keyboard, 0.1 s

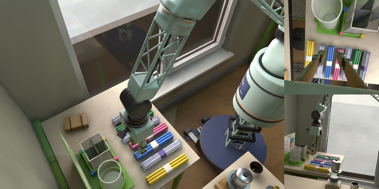R -31 917 422, -1 100 0, -55 -1 83, 47. Base. Camera 1802, -1 79 62, 100 1 0

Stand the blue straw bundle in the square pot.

> d1 f11
